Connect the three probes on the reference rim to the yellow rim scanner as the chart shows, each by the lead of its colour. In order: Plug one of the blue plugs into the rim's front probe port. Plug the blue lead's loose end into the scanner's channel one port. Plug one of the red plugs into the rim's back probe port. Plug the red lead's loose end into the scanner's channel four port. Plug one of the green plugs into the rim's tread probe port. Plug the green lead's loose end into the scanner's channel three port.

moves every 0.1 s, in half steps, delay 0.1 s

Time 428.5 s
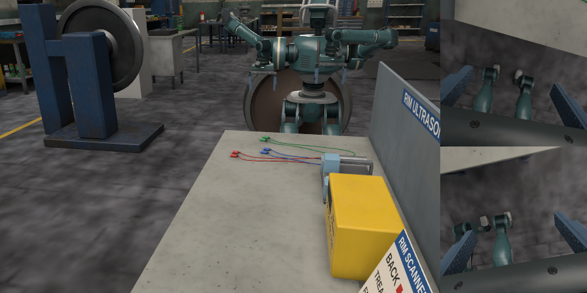C523 R549614707501600500401501516110e513537769 L623599674500600500401500516110e695552696

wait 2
B500498499
B501496498
B501493498
B502491497
B502489496
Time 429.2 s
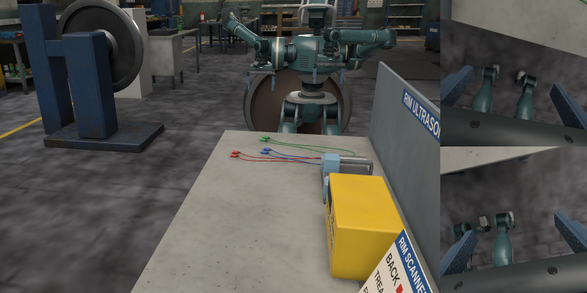C523 R547614707501600500401501517110e511537770 L621599674499600500401500517110e693552696

B502488496
B503486495
B503484494
B503482493
B504480493
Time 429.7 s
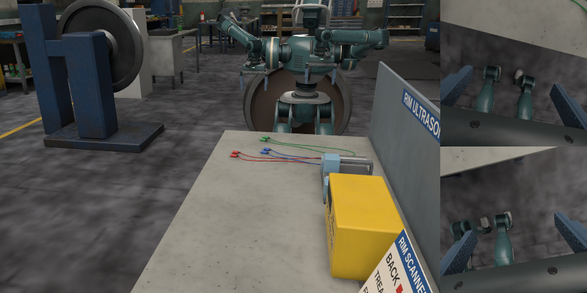C523 R537614709501600500402501519110e504537772 L610599674499600500402500519110e684552695

B504478492
B504477491
B505475491
B505473491
B505471490
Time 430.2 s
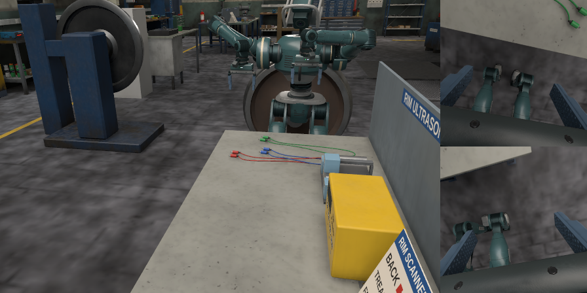C523 R521614712501600500402501522110e490537776 L594599675499600500402500522110e668552693

B505470489
B506470488
B506468488
B506466488
B506465488
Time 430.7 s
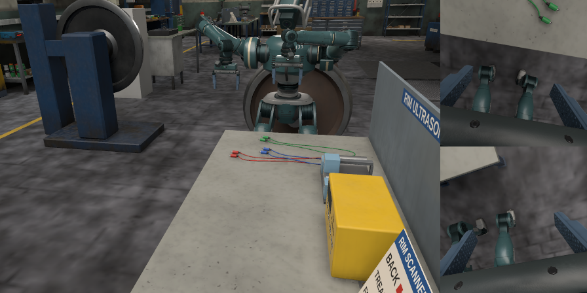C523 R501614717501600500403501526110e473537782 L571599677499600500404500526110e647552692

B507465487
B507464487
B507463486
B507462486
B507461486
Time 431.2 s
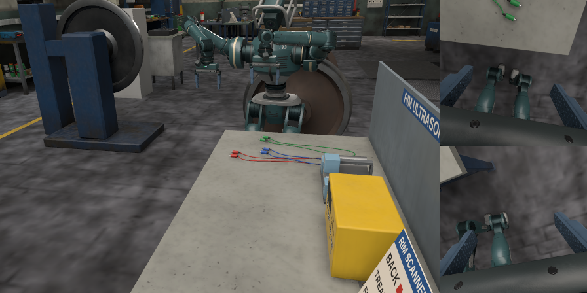C523 R476614724501600500405501531110e452537790 L545599680500600500405500531110e622552691

B507461486
B507461486
B507461486
B507460485
B507460485
